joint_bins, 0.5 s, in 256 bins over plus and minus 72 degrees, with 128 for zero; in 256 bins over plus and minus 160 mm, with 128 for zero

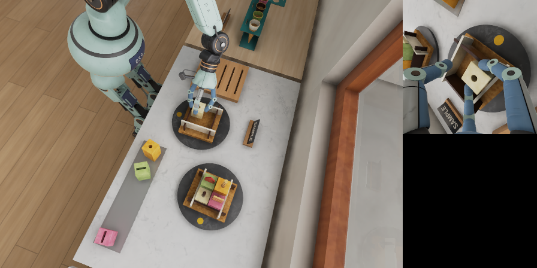R joints 7 30 114 -63 40 -44, 436 -207 913, 3 -60 -80, -1 80 -60, 54, tips 0 -42 147, 29 9 148, -29 14 149. Torso joints 281. Base. Camera 556 -676 1734, -8 40 -91, 94 34 7

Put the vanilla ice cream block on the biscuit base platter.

128 128 128 128 128 128 96 128 128 128 131 124 127 122 129 129 128 128 128 128
